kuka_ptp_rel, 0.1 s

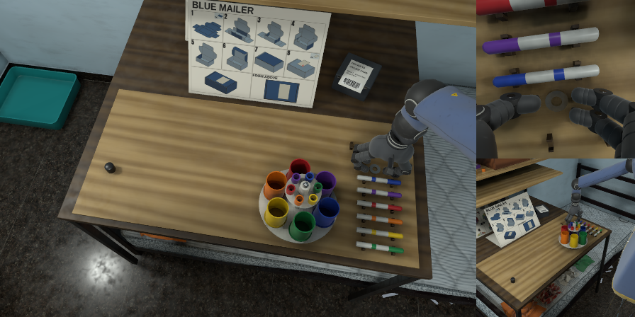R joints 96 63 -122 88 -63 3 46, 726 -608 793, 0 0 -100, 34 94 0, 38, tips 0 -31 159, 15 30 160, -15 30 160. Torso joints 736. Base. Camera 268 -207 1797, 44 1 -90, 0 -100 -1

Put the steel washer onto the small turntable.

PTP_REL {A1 -0.17, A2 0.00, A3 0.00, A4 -0.06, A5 0.15, A6 -0.04, A7 -0.05}
GRIP(38.3)
